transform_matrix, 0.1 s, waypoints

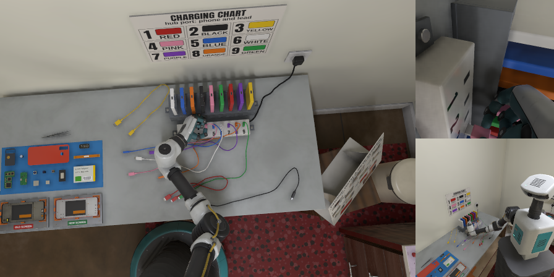R 278 -667 877, -63 -59 -51, 67 -74 5, 3, tips 18 34 106, 21 59 109, 6 45 63, -10 43 56, -22 41 51. Base. Camera 118 -468 2091, 11 -13 -99, -80 -59 -1
matrix: 0.406 0.666 -0.626 0.278 0.310 -0.744 -0.592 -0.667 -0.860 0.047 -0.509 0.877; gripper: 0.003; thumb: 0.018 0.034 0.106; index: 0.021 0.059 0.109; middle: 0.006 0.045 0.063; ring: -0.010 0.043 0.056; little: -0.022 0.041 0.051
base: 0.000 0.000 0.000

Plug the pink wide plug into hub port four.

matrix: 0.421 0.662 -0.620 0.277 0.358 -0.749 -0.557 -0.666 -0.834 0.012 -0.552 0.868; gripper: 0.000; thumb: 0.022 0.057 0.091; index: 0.023 0.038 0.093; ring: -0.010 0.043 0.057; little: -0.021 0.041 0.052
base: 0.000 0.000 0.001
